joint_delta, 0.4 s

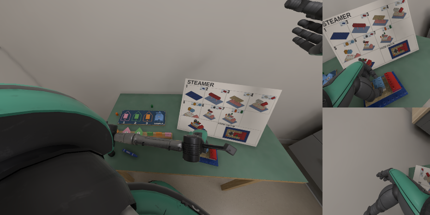R joints 71 44 -51 124 -162 61 -16, 553 -37 534, 58 80 15, 80 -53 -28, 96, tips 15 -12 123, 21 106 124, 4 106 125, -13 107 122, -28 104 102. L joints 24 33 -63 127 -3 -85 94, 372 11 79, 10 -32 -94, -95 -31 1, 14, tips 15 -27 124, 15 -68 125, 7 -45 63, -10 -42 56, -22 -41 51. Torso joints 303. Base. Head 34 44. Camera 97 46 578, 55 40 -73, 56 -83 -4

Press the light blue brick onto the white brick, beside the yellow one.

R500500500499500500500500 L498503501497500506500486t502478493i504523493m500500500r500500500l501501501 B500500500
